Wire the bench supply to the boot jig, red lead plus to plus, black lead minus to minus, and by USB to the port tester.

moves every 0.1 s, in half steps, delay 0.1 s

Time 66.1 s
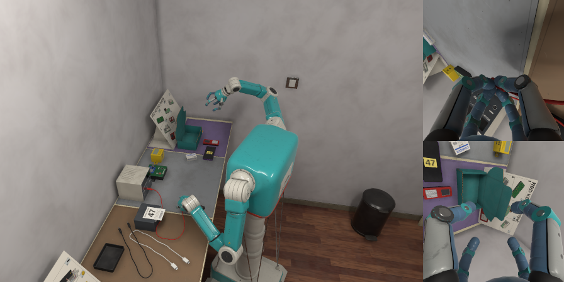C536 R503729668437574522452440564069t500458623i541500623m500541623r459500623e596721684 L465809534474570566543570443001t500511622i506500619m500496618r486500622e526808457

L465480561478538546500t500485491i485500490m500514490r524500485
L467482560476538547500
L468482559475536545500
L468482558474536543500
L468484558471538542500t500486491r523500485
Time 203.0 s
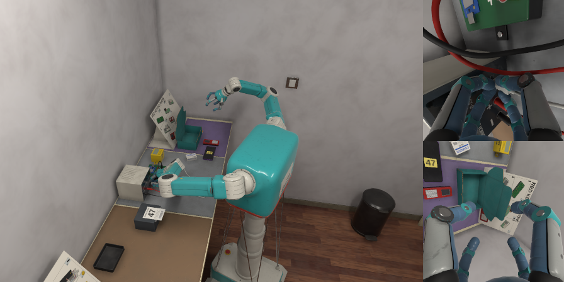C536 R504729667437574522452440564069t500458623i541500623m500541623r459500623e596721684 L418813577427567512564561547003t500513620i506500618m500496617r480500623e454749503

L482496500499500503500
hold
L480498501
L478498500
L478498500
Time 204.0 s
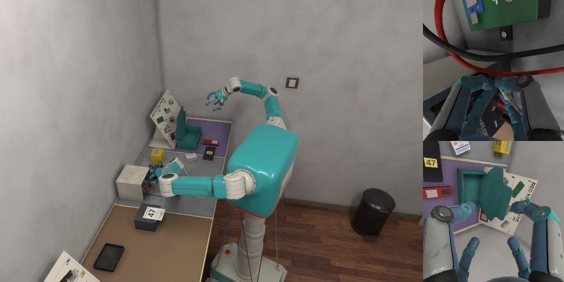C536 R504729667436574522452440564069t500458623i541500623m500541623r459500623e596721684 L416812577427567511564562546000t500510619i506500618m500496617r479500624e454749504

L479502499
L479504499t500485491r537500475
L478504500
L496500502500500500500
L497502499
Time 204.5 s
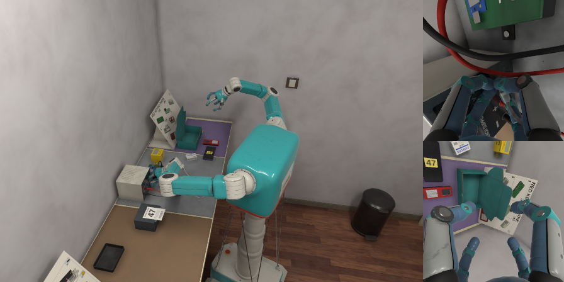C536 R504729667436574522452440564069t500458623i541500623m500541623r459500623e596721684 L415812577426567511563562547000t500508618i506500618m500497617r478500624e454749504

hold
hold
hold
hold
hold
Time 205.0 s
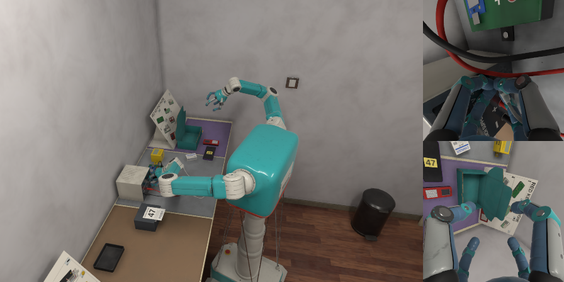C536 R504729668437574522452440564069t500458623i541500623m500541623r459500623e596721684 L416812578427567511564562547000t500507618i506500618m500497617r479500624e454749504

L503502492499500503500
L514502491t500489493i481500487m500516488r534500479
L527502492503496501500t500491494i484500489m500514490r532500481
L537498494504494500500t500492495i485500491m500512492r531500483
L543498493509488500500i486500492m500511493r530500484
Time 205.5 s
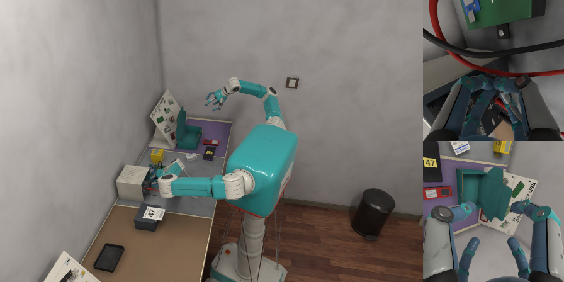C536 R503729668437574522452440564069t500458623i541500623m500541623r459500623e596721684 L418813576426566511562562548000t500508619i506500618m500497618r478500624e454750503

L545502492513484500500t500493496i487500492m500510493r529500485
L544508490513482500500i487500492m500510493r528500485
L541510489513484500500i488500493m500510494r528500486
L532514493509488500500t500493496
L520518495504492500500m500509494r527500486e513534498
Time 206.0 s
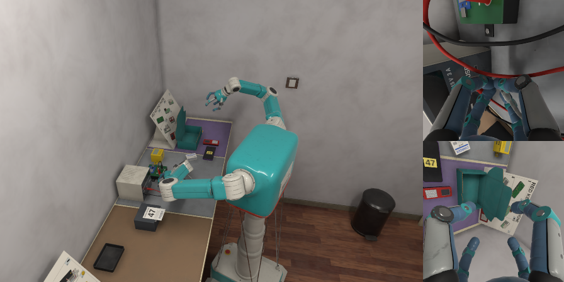C536 R503729668437574522452440564069t500458623i541500623m500541623r459500623e596721684 L429815574425565508555556562000t500509620i507500619m500496618r477500625e456755502

L510518497503496501500e513534494
L505514497e510526493
hold
L502500499
hold
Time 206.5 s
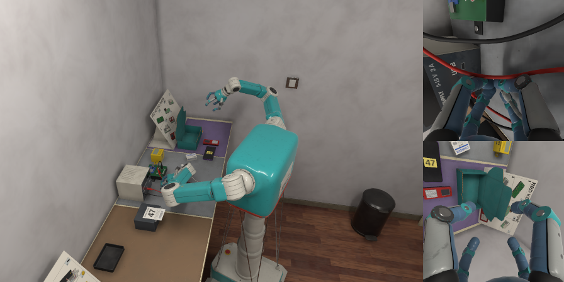C536 R503729668437574522452440564069t500458623i541500623m500541623r459500623e596720684 L432819573424565507553554565000t500509620i507500619m500496618r477500625e458762502

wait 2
L502500499
L502502499
L502504499
L500504500
L502504499
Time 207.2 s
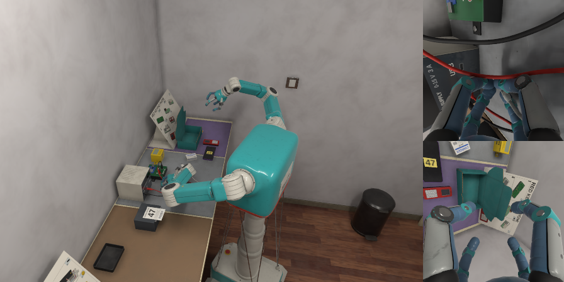C536 R503729668437574522452440564069t500458623i541500623m500541623r459500623e596720684 L432820573424565507553554565000t500509620i507500619m500496618r477500625e458762502

L502504499
L502504499
L502506499
L502496499
hold
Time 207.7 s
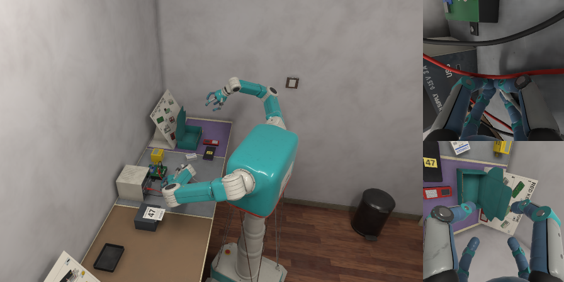C536 R503729668437574522452440564069t500458623i541500623m500541623r459500623e596720684 L432821574424565507553554565000t500509620i507500619m500496618r477500625e459763502

L499496498
hold
hold
hold
Lt500494497i489500494m500508495r526500487
Lt500501500i498500498m500499499r518500492
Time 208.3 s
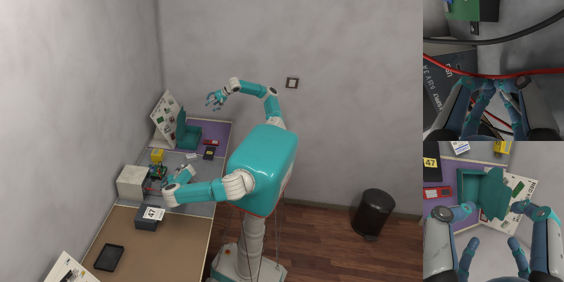C536 R503729668437574522452440564069t500458623i541500623m500541623r459500623e596720684 L432821573424565507553554565000t500509620i507500619m500496618r477500625e459763502

L502496499t500513503i513500503m500484504r503500497
Lt500520503i523500503m500475504r493500498
Lt500519502m500477504r491500498
Lt500514501i515500502r490500500
Lt500505500i507500501r495500500
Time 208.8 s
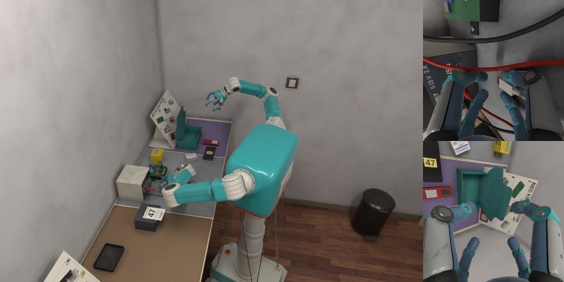C536 R503729668437574522452440564069t500458623i541500623m500541623r459500623e596720684 L432821573424565507553554565037t500527623i524500622m500476622r474500623e459763502

Lt500504500
hold
L502498499t500503501r499500501
L502496499
L504494498
L506492499
